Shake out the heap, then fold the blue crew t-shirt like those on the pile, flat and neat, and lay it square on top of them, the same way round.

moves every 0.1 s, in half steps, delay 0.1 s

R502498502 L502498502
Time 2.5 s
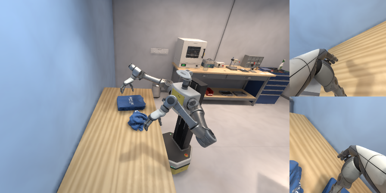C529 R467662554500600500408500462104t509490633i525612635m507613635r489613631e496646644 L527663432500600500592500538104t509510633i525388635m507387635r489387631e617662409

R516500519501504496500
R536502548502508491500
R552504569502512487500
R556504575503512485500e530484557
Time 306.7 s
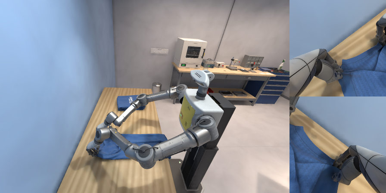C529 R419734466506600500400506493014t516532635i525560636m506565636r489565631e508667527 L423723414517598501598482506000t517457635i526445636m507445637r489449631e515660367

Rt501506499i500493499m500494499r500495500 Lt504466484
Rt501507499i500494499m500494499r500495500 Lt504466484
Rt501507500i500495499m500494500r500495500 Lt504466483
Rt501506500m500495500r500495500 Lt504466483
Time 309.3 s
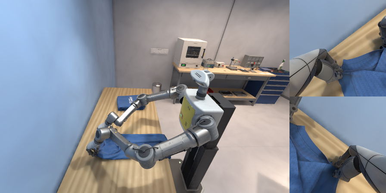C529 R420734466506600500400506493001t516538635i526554636m507558636r489552632e509668528 L423723414517598501598482506000t517457635i526445636m507445637r489449631e515660367

Rt505537483 Lt504466484
Rt505537483 Lt504466483
Rt505537483 Lt504466483
Rt505537483 Lt504466483
Rt505537483 Lt504466484
Rt505537483 Lt504466484
Rt505537483 Lt504466483
R504496501t505537483 Lt504466483
R504488501t505537483 Lt504466483
R504478501502500498500t505537483 Lt504466484
R502470500501500496500t505537483 Lt504466484
R502468498t505537483 Lt504466483
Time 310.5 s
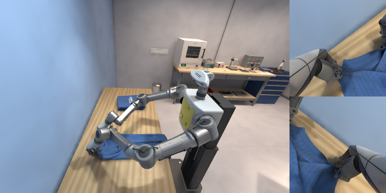C529 R421731466507600501400507493001t516538635i526554636m507558636r489552632e508666529 L423723414518598501598482506000t517457635i526445636m507445637r489449631e515660367

R502468500499500496500t505537483 Lt504466483
R502470502t505537483 Lt504466483
R502470502501500496500t505537483 Lt504466484
R502474500t505537483 Lt504466484
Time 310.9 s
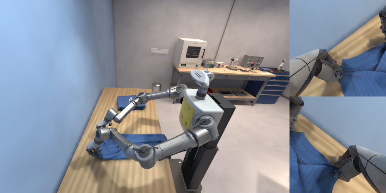C529 R421726466509600500401509493001t516538635i526554636m507558636r489552632e507663529 L423723414517598501598482506000t517457635i526445636m507445637r489449631e515660367

R502482498t505537483 Lt504466483
Rt505537483 Lt504466483
R504496501t505537483 Lt504466483
Rt505537483 Lt504466484
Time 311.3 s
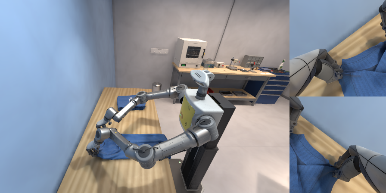C529 R421723466510599501401510493001t516538635i526554636m507558636r489552632e506661529 L423723414518598501598482506000t517457635i526445636m507445637r489449631e515660367

Rt505537483 Lt504466484
R502498500t505537483 Lt504466483
Rt505537483 Lt504466483
R506486501t505537483e498490500 L510486500498500502500t504466483
R517466503t505537483e496482513 L521466502499500506500t504466484
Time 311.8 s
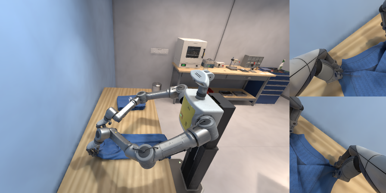C529 R421723466510599501401510493001t516538635i526554636m507558636r489552632e506661529 L423723414517598501598482506000t517457635i526445636m507445637r489449631e515660367

R523452504498500502500t505537483e498480523 L527452501500500510500t504466484
R525448503499500504500t505537483 L529448502500500510500t504466483
R523450504t505537483 L529450502500500508500t504466483
R523450504500500502500t505537483 L527452501500500508500t504466483
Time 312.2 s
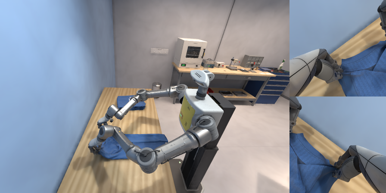C529 R425714467508600500400508494001t516538635i526554636m507558636r489552632e507657536 L428714414510599501599490506000t517457635i526445636m507445637r489449631e518658357

R525452503501500504500t505537483 L529454500500500508500t504466484
R529452502499500506500t505537483 L531454502500500508500t504466484
R531454502500500508500t505537483 L531454502500500508500t504466483e506484476
R531454502500498508500t505537483 L531454504500500508500t504466483
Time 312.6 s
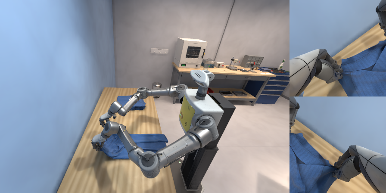C529 R430704467504600500400504494001t516538635i526554636m507558636r489552632e508654542 L433704415504600500600496507000t517457635i526445636m507445637r489449631e520656351

R531456502500498508500t505537483 L531454502500500508500t504466483
R531456502500500508500t505537483e504484520 L531456502500500508500t504466484
R533458504500500510500t505537483 L533456502498500509500t504466484
R535458501500500510500t505537483 L535460501498500511500t504466483
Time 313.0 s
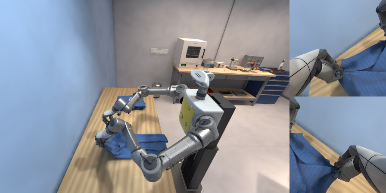C529 R436695468497600500400497493001t516538635i526554636m507558636r489552632e509651548 L439695415497600500600503507000t517457635i526445636m507445637r489449631e522653346

R535462503498500511500t505537483 L537462501498500513500t504466483
R535462501498500513500t505536483 L535464503500500512500t504466483
R535464503500500512500t505536483 L535462503500500510500t504466484
R537464501500500512500t505536484 L535464503498500511500t504466484
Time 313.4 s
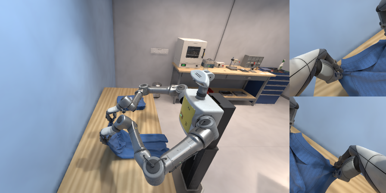C529 R441688468489599499401489494001t516538635i526554636m508558636r489552632e511651551 L445688415489599499599511507000t517457635i526445636m507445637r489449631e524653342

R527472501500500508500t505536484 L527472501498500509500t504466484
R515486501t505536484 Lt504466483
Rt505536484 L504496501t504466483
Rt505536484 Lt504466483
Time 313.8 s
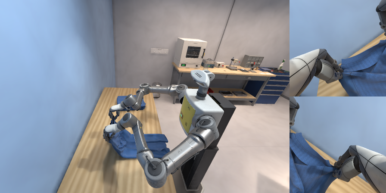C529 R446683469482598499402482494001t516539635i526554636m508558636r489552632e512650554 L450683416483598499598517507000t517457635i526446636m507445637r489449631e526652340

Rt505536484 Lt504466483
Rt505536484 Lt504466483
Rt505536484 Lt504466483
Rt505536484 Lt504466483
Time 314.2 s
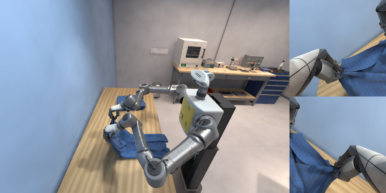C529 R446683469483599499402483494001t516539635i526554636m508558636r489552632e512650554 L450683416483599498598517507000t517457635i526445636m507445637r489449631e526652340

Rt505536484 Lt504466483
Rt505536484 Lt504466483
Rt505536484 Lt504466483 B497500500
Rt505536484 Lt504466483 B489500500
Rt505536484 Lt504466483 B477499500
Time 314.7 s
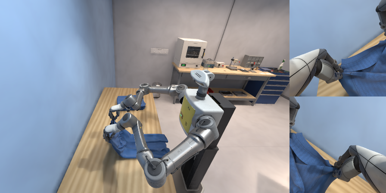C529 R447684469483599499402483494001t516539635i526554636m508558636r489552632e514650554 L451684416483599498598517506000t517457635i526445636m507445637r489449631e527652340

Rt505536484 L508494500500500502500t504466483 B466499500
Rt505536484 Lt504466483 B456499500
Rt505536484 L508494500t504466483 B447499499
Rt505536484 Lt504466483 B439499499
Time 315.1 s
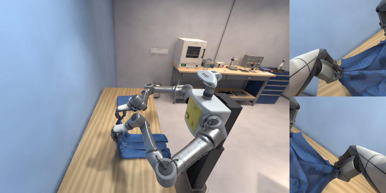C529 R465683470483599499402483494001t516539635i526554636m508558636r489552632e531650556 L469683418483598499598517506000t517457635i526446636m507445637r489449631e545652342

Rt505536484 Lt504466483 B435499500
Rt505536484 Lt504466483 B432499500
Rt505536484 Lt504466483 B430499500
Rt505536484 Lt504466483 B431499499
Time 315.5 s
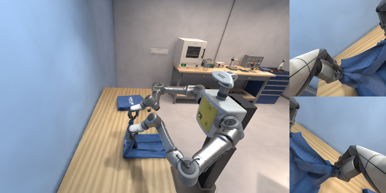C529 R493683473483599499402483494001t516539635i526554636m508558636r489552632e559650558 L497683420483598499598517506000t517457635i526446636m507445637r489449631e573652344

Rt505536484 Lt504466483 B434498499
Rt505536484 Lt504466483 B440498500
Rt505536484 Lt504466483 B447499500
Rt505536484 Lt504466483 B455500500
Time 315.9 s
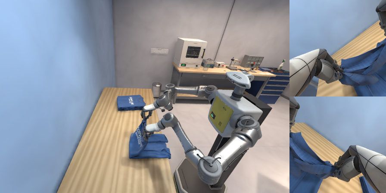C529 R519683475483598499402483494001t516539635i526554636m508558636r489552632e584650560 L522683423482598499598518506000t517457635i526446636m507445637r489449631e598652347

Rt505536484 Lt504466483 B465500500
Rt505536484 Lt504466483 B476499500
Rt505536484 Lt504466483 B488499500
Rt505536484 Lt504466483
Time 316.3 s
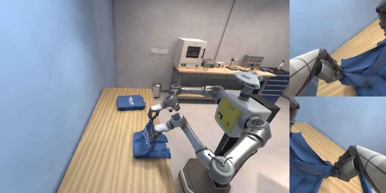C529 R530683476483598499402483494001t516539635i526554636m508558636r489552632e595650561 L533683423482598499598518506000t517457635i526446636m507445637r489449631e608653348

Rt505536484 Lt504466483
Rt505536484 Lt504466483
Rt505536484 Lt504466483
Rt505536484 Lt504466483
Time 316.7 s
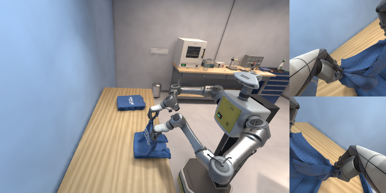C529 R529683476483599499402483494001t516539635i526554636m508558636r489552632e595650561 L532683423483599499598517506000t517457635i526446636m507445637r489449631e608652347

Rt505536484 Lt504466483
Rt505536484 Lt504466483
Rt505536484 Lt504466483
Rt505536484 Lt504466483
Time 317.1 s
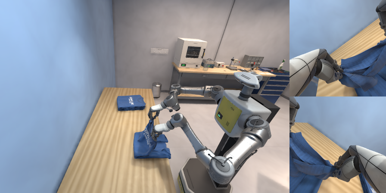C529 R529683476483599499402483494001t516539635i526554636m508558636r489552632e595650561 L533683423483598499598517506000t517457635i526446636m507445637r489449631e608652347

Rt505536484 Lt504466483
Rt505536484 Lt504466483
Rt505536484 Lt504466483
Rt505536484 Lt504466483
R508504500501500504500t505536484 L510504500501500504500t504466483
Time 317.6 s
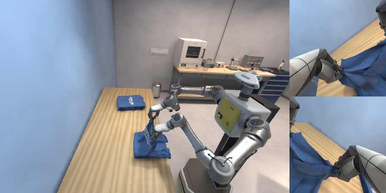C529 R529683476483599499402483494001t516539635i526554636m508558636r489552632e595650561 L533683423483598499598517506000t517457635i526446636m507445637r489449631e608652347

R525516503500500510500t505536484 L527516501500500510500t504466483
R540526504499500515500t505536484 L541526500499500515500t504466483
R546528505499500516500t505536483 L545528501499500516500t504466483
R546530505499500516500t505536483 L545530501499500516500t504466483
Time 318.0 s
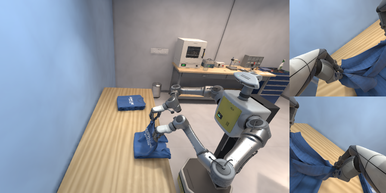C529 R534687477476597499403475494001t517539635i526554636m508558637r489552632e599656564 L538687423475597499597525506000t517457635i526446636m507445637r489449631e613659345

R544532504499500516500t505536483 L543532502497500517500t504466483
R542532504499500516500t505536483 L543532502497500517500t504466483e523534491
R544530504499498516500t505536483 L545532501499500516500t504466483
R542532506499498516500t505536483e527536513 L543532502499498516500t504466483
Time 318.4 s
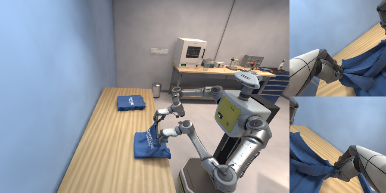C529 R541692477465594498406465494001t517539635i526554636m508558637r489552632e603663567 L545692424465594497593535506000t517457635i526446636m507445637r489449631e617665343

R538536505499500516500t505536483e524536509 L537536501499498516500t504466483
R533540504499500516500t505536483e526538507 L533540502499500516500t504466483
R529540502497500517500t505536483e527540505 L531542500499500516500t504466483
R529538502497500517500t505536483e529540504 L531540500499500516500t504466483
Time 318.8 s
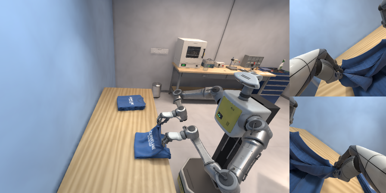C529 R549700478454589497411454494001t517539635i526554636m508558637r489552632e608671569 L552700424454589497588546506000t517457635i526446636m507445637r489449631e622673342

R531540504499500516500t505536484e529540502 L531540500499500516500t504466483
R531540504499500516500t505536484e529538502 L531538502499500516500t504466483
R531540502499500516500t505536484e527536501 L531540502499500516500t504466484
R529540502499500516500t504535484e527534501 L529540500497500517500t504466483
